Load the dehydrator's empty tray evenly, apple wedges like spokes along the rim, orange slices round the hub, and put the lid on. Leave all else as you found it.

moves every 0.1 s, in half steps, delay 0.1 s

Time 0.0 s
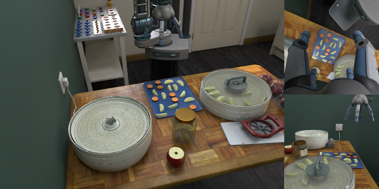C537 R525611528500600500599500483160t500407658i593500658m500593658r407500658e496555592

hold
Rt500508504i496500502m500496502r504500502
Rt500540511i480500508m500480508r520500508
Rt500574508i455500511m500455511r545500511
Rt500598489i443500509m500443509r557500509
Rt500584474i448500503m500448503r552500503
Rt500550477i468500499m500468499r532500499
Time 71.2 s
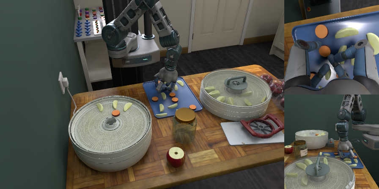C537 R527687511484598513576521438031t500447657i521500625m500497647r479500625e506560514

R498476501m500497498
R498468501t500503500
R500464500t500504499
R500466500
R500470500m500496497
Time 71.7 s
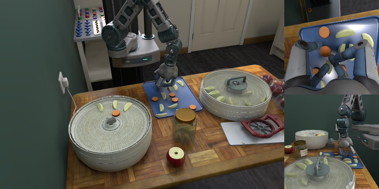C537 R527680512484598513576521438031t500449657i521500625m500499648r479500625e502555515

R500482500
hold
hold
R495494493500498500500
R488486486500494500500
R475476471499486498500
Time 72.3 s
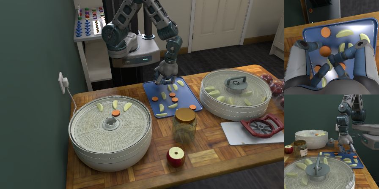C537 R526676511484598513576521438031t500449657i521500625m500499648r479500625e499553516

R463466457499478498500
R449458443501470497500
R440454434499466496500
R436452427498462497500
R436452427499462498500
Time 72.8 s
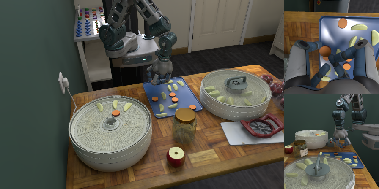C537 R516667499484598509588518456031t500449657i520500625m500499648r479500625e486548516

R436454427499462498500
R436458427497460499500
R436460427497460499500
R438462426498462501500
R438464426498462501500
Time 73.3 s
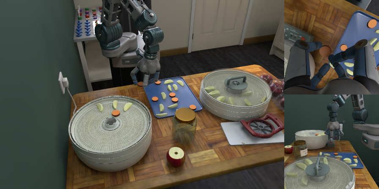C537 R499655480485599502598516489031t500449657i521500625m500499648r479500625e471544517

R436466427498460501500
R436468427498460501500
R436472427497462502500
R436478427497462502500
R436482427497460502500
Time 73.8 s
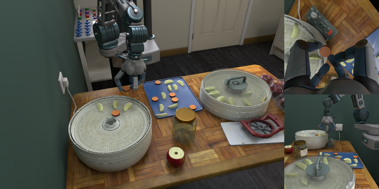C537 R482647460485599496596516523031t500449657i520500625m500499648r479500625e463544516

R438490426498460504500
R438498426498462504500
R441510431498464504500
R447522440498468504500
R458538453498474504500e487526467
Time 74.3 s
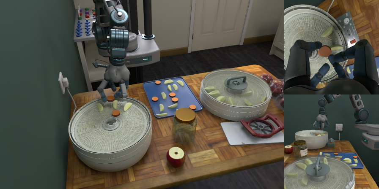C537 R466645441485598490582518554031t500449657i521500625m500499648r479500625e458547508

R472548466497480502500e490526471
R481548479497488502500e496522476
R492542488e499516481
R499530496
R500518500
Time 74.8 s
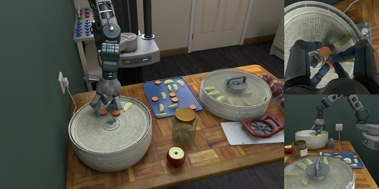C537 R459656432484598486573521566031t500449657i521500625m500499648r479500625e456554501

R501508502
hold
R501500502500498500500
hold
R500500500
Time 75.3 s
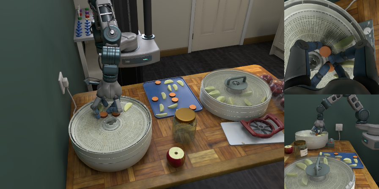C537 R459658432484598486572521566031t500448657i521500625m500498648r479500625e457554500

hold
hold
Rt500493501m500497499
hold
Rt500493500
Rt500494500m500498499
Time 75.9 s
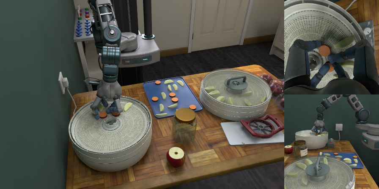C537 R459658432484598486572521566035t500442658i521500625m500496647r479500625e456554500

Rm500500499
Rt500498500
Rm500501500
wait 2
R501492502
R503482505
R517468518500498500500
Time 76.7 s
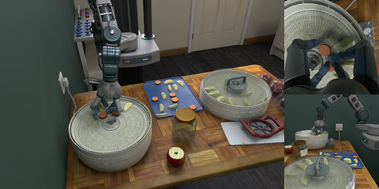C537 R459658432484598486572521566039t500438657i521500625m500496646r479500625e456554500

R530460533500494500500
R548462552500490500500
R561468568502488499500
R569478576502486499500
R571486580502486499500
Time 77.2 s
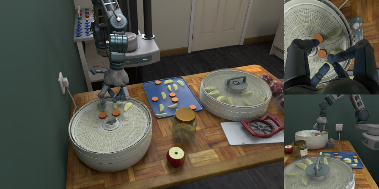C537 R468649443486598484568521570039t500438657i521500625m500496646r479500625e458548510

R572494581501486502500
R572502581501486502500
R574508580502486499500
R572514581502486499500
R571522580502484499500
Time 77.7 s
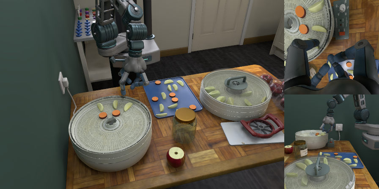C537 R487648464488598483558521578039t500438657i521500625m500496646r479500625e461543522

R570530578503484501500
R568538575503486501500
R565546574500488500500
R561558568500488500500
R554566562502488499500e563522496
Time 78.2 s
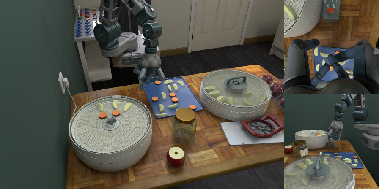C537 R505656484489598481548521585039t500438657i520500625m500496646r479500625e470543525

R543574548502492499500
R531574535500494500500
R519566521
R510554510
R503536505501498497500
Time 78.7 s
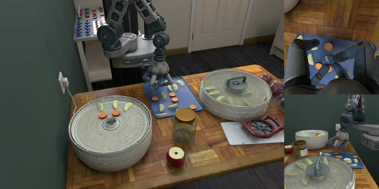C537 R515675496490598481542522588039t500438657i521500625m500496646r479500625e488549523

R501522502
R500510500
hold
hold
R499508498
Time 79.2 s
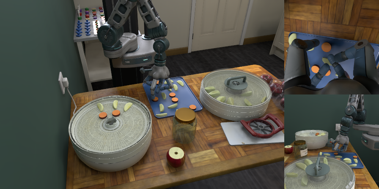C537 R516680496491598481541521589039t500438657i521500625m500496646r479500625e492552522

R499520498
R499528498
R499530498
R500524500
R500516500
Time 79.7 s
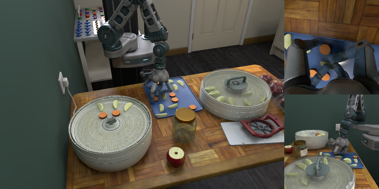C537 R515686496491598481541521589039t500438657i521500625m500496646r479500625e496555520

R500508500
hold
hold
Rt500507500
hold
Rt500507500
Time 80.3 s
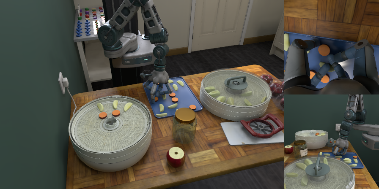C537 R515688496491598481541521589035t500442657i521500625m500495646r479500625e498557520

Rt500506500
Rt500507500
Rm500500501
hold
Rm500499500
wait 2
R500498500
R500492500
R500484500
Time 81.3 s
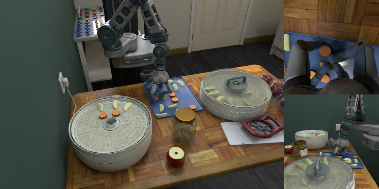C537 R515687496491598481541521589031t500447658i521500625m500497647r479500625e498557520

R500476500
R500468500m500497497
R500464500m500496497
R498466501
R498472501
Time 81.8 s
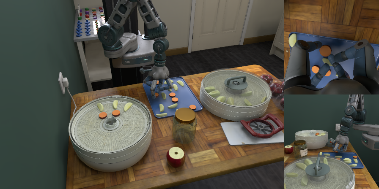C537 R516680496492598481541521589031t500447658i521500625m500498647r479500625e493552522

R500482500
hold
hold
hold
R500490500
R501478497
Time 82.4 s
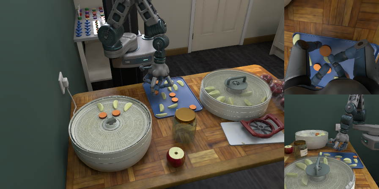C537 R515677496491598481541521589031t500447658i521500625m500498647r479500625e489550523

R497456492
R492438481
R483424461
R474422440501502502500
R466432422
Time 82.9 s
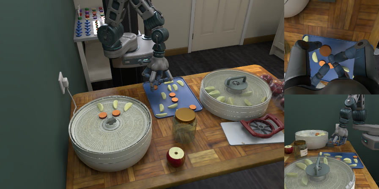C537 R514664492492598481541521589031t500447658i521500625m500498647r479500625e478545524

R461446408500502500500
R457460401500502500500
R455470398
R456480397498502501500
R455488395
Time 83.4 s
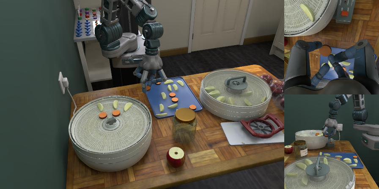C537 R504651468491598482542520588031t500447658i521500625m500497647r479500625e469544521

R455496395498502501500
R454500393e496528445
R455506395499502498500
R455510398499504498500
R460516402
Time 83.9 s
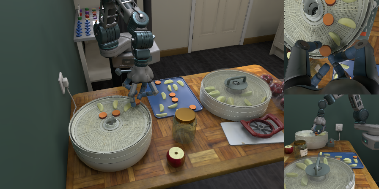C537 R492649441491598482544520588031t500447658i521500625m500497647r479500625e468550507

R466520412
R469522427
R474522438
R482524452498502501500
R488522465
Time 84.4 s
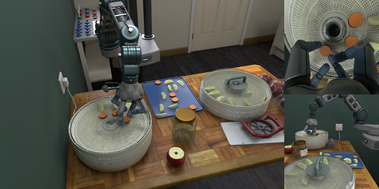C537 R482654419491598483545520587031t500447658i521500625m500497647r479500625e469559492

R492518481
R497514492
R501508497
hold
hold
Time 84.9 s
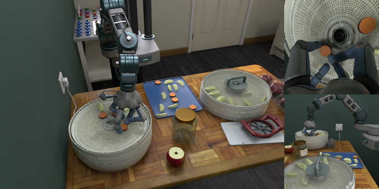C537 R480658414490598482546520587031t500447658i521500625m500497647r479500625e469563487

hold
Rt500492500m500498499
hold
Rt500492500m500498499
Rt500493500
Rt500497500m500501500
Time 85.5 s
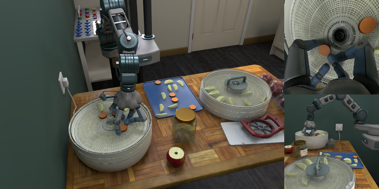C537 R480659414490598482546521587037t500439658i521500625m500495646r479500625e469563487

hold
Rt500501499m500501501
hold
Rt500501500
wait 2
R501490502
R502478503
R507458510500502500500
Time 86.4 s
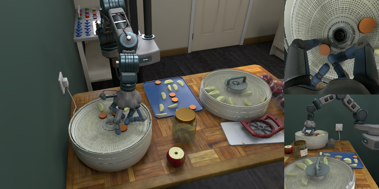C537 R481657414490598482546521587039t500438658i521500625m500496647r479500625e469562487

R513446523500506500500
R526444545500514500500
R538452566501520502500
R548468584502526503500
R553486592502528503500
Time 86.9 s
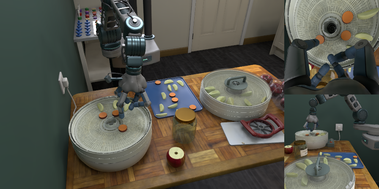C537 R487645425488598483555521581039t500438658i521500625m500496647r479500625e471555496

R557500597502530503500
R558510599502530503500
R557518597502530503500
R555524595501530504500e523498530
R554528594501528504500e525500526
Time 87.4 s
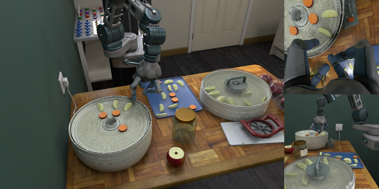C537 R501646450481597487574522563039t500438658i521500625m500496647r479500625e477548508

R553530595499528503500
R554534594499528503500
R554536594501528504500
R553538592501528504500
R554542589498528504500
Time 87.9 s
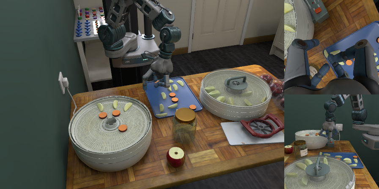C537 R515655475475596492587526542039t500438658i521500625m500496647r479500625e485548515

R554544589498528504500
R551546589498526504500
R550548587498526504500
R549550585498526504500
R547550579498524504500
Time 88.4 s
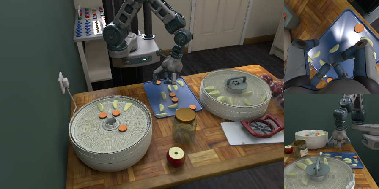C537 R528667499469595495593531520039t500438658i521500625m500496647r479500625e500552519

R540548569498520504500
R533544555498516501500
R523536540498512501500
R514528524500508500500
R506520513
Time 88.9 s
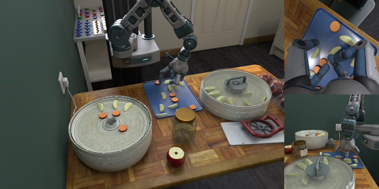C537 R537678514465594498594535504039t500438658i521500625m500496647r479500625e515559523

hold
R500502500
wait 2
Rt500508500
hold
Rt500508500
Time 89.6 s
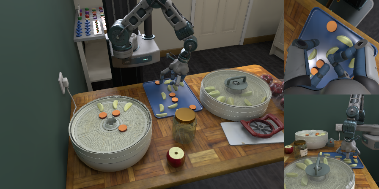C537 R537680515466594499594534504038t500439658i521500625m500496647r479500625e517561523

Rt500507500
Rt500506500
Rt500506500
Rt500505500
hold
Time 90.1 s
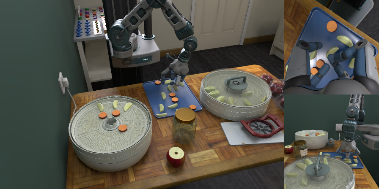C537 R537680515466594499594534504026t500451658i521500625m500496647r479500625e517561523

hold
R500506500500504500500
R499512498500506500500
R499520498500506500500e504514495
R494522499e502518496
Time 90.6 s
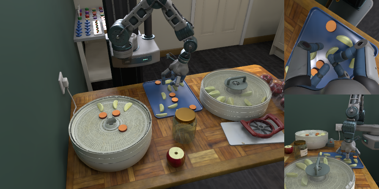C537 R537681515466594499594534502023t500454658i521500625m500496647r479500625e518561523

R481514501
R464506500
R454500500
R451500499
R458500499
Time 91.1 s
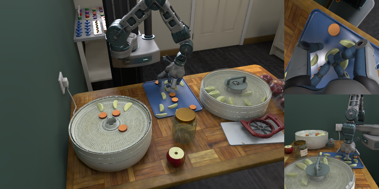C537 R531684515466594500594534501023t500454658i521500625m500496647r479500625e515562522

R471502500
R491508501
R507514500m500501500
R514514500
R512510499m500502500
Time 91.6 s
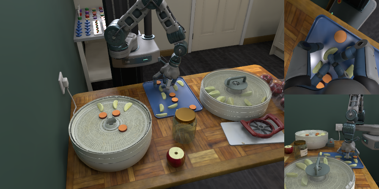C537 R525686514466594500594534501022t500454658i521500625m500496647r479500625e513562522

Rm500501500
Rm500499500
R500500500m500499500
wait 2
Rt500503501
hold
Rt500503501
Rt500503501
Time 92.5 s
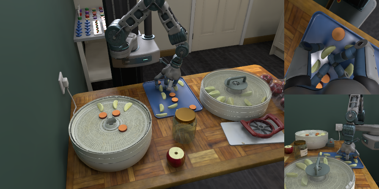C537 R527687514466594500594534501020t500457659i521500625m500496647r479500625e515563522

Rt500503501
Rt500503501
Rt500503501
Rt500503501
Rt500504501
Rt500505500
Rt500506500
Rt500507499
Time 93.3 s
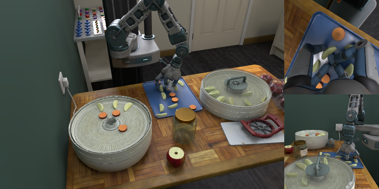C537 R527687514466594500594534501014t500463661i521500625m500496647r479500625e515563522

hold
hold
R500496500m500499500
R500490500m500498500
R500482500m500497499
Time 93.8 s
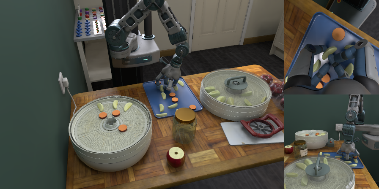C537 R527686514466594500594534501012t500466661i521500625m500498648r479500625e515563522

R500472500
R500464500
R500462500
R500466500
R500478500
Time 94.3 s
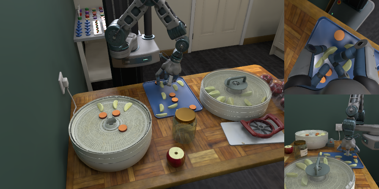C537 R527678514466594500594534501012t500467661i521500625m500498649r479500625e510558523

R498490501
hold
hold
hold
R497494492500498500500
R496486483502494499500
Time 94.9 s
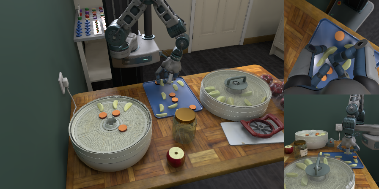C537 R527676515466594500594534501012t500467661i521500625m500498649r479500625e508556523

R489476469502486496500
R483468454502478496500
R477460438504472495500
R474456426505466494500
R472456420505464494500
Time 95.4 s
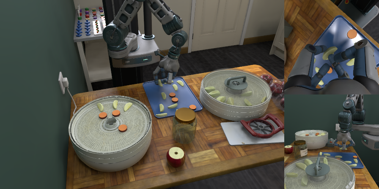C537 R523668503470595497594530518012t500467661i521500625m500498649r479500625e500552521

R471456418504462495500
R471456418504462495500
R472458420501462494500
R469462419501462494500
R472464420502462496500
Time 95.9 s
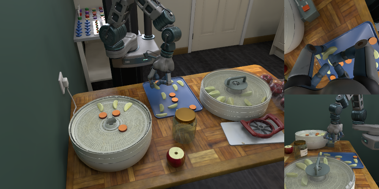C537 R516657481477597491583524550012t500467661i521500625m500498649r479500625e487548518

R472464420501462497500
R472466420501462497500
R471468418499462496500
R471470418499462496500
R471474418499462498500
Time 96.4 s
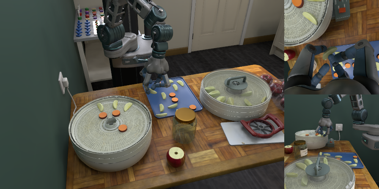C537 R508648460485598486563520575012t500467661i521500625m500498649r479500625e478547514

R472478420497462499500
R472482420496462498500
R471484418496462498500
R469492419496462498500
R472500420496462501500
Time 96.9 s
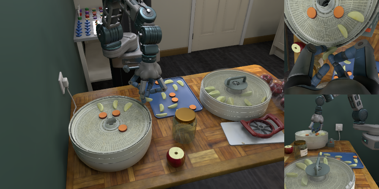C537 R501643438492598481534521592012t500467661i521500625m500498649r479500625e474548507

R474510426496466501500
R477522434494470499500
R483536446494474499500e486530466
R486546461496480501500
R491546477497488499500
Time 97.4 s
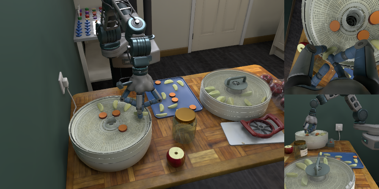C537 R495649421498597477507523597012t500467661i521500625m500498649r479500625e471555497

R497542488
R499530496499498498500
R500518500
R500508500
hold
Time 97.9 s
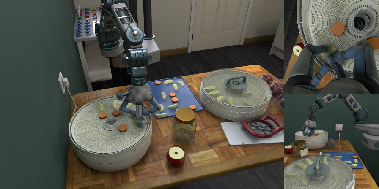C537 R494657418499597476503524597012t500467661i521500625m500498649r479500625e471559493

hold
hold
Rt500497499m500498498
hold
Rt500497499
Rt500497499m500498498
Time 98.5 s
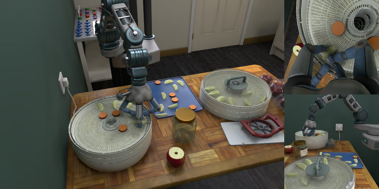C537 R494657418499597476503524597014t500464660i521500625m500497648r479500625e471559492

Rt500497499
Rt500497499m500500499
Rt500497499
Rt500497499
Rt500497499
Rt500496499
Rt500496499
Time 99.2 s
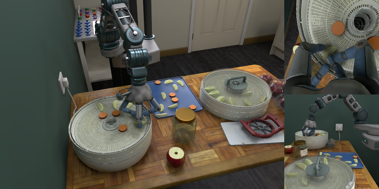C537 R494657418499597476503524597018t500459658i521500625m500496646r479500625e471559492

Rt500497500
hold
R501494502
R501484502
R506472508500498500500
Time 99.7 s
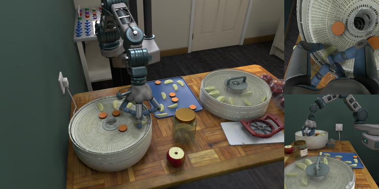C537 R495656418499597476503524597023t500454658i521500625m500496646r479500625e471559493

R514460520498494501500
R525460541498488501500
R540472565499484498500
R550494580499480498500
R556512590497476499500
